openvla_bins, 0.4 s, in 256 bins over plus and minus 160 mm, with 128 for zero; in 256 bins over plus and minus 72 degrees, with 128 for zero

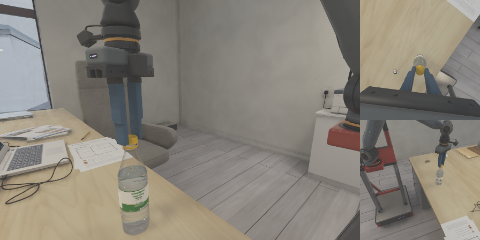R -105 33 381, 1 97 23, 47 -21 86, 30. Camera 337, -1 -97 -22

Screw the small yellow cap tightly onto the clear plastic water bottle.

128 130 128 129 200 145 0
